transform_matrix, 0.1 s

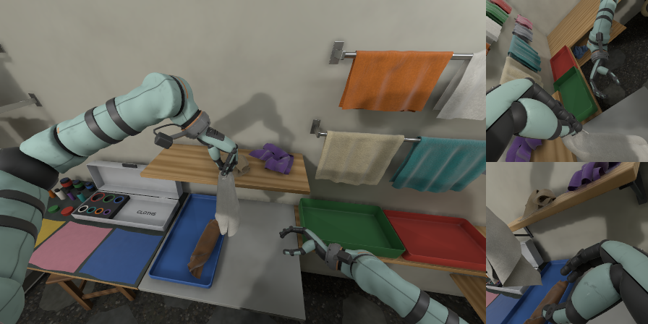R 379 -69 271, -15 94 -29, 99 14 -6, 41, tips 13 12 105, 17 66 105, 4 66 105. L 408 108 497, 0 1 -100, -20 98 1, 0, tips 9 -40 104, 17 -37 104, 4 -44 108. Base. Head 9 36. Camera 85 13 770, 80 12 -59, 15 -99 0
right matrix: 0.012 0.988 -0.153 0.379 0.298 0.142 0.944 -0.069 0.955 -0.057 -0.292 0.271; gripper: 0.041; thumb: 0.013 0.012 0.105; index: 0.017 0.066 0.105; middle: 0.004 0.066 0.105
left matrix: -0.979 -0.203 0.002 0.408 -0.203 0.979 0.008 0.108 -0.003 0.007 -1.000 0.497; gripper: 0.000; thumb: 0.009 -0.040 0.104; index: 0.017 -0.037 0.104; middle: 0.004 -0.044 0.108
base: 0.000 0.000 0.000
head: 0.149 0.621

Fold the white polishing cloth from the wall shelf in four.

right matrix: 0.103 0.977 -0.186 0.380 0.244 0.157 0.957 -0.065 0.964 -0.144 -0.222 0.270; gripper: 0.034; thumb: 0.013 0.020 0.104; index: 0.017 0.061 0.105; middle: 0.004 0.064 0.105
left matrix: -0.986 -0.168 0.001 0.409 -0.168 0.986 0.008 0.108 -0.002 0.008 -1.000 0.498; thumb: 0.014 -0.052 0.099; index: 0.017 -0.031 0.100; middle: 0.004 -0.033 0.102
head: 0.149 0.622
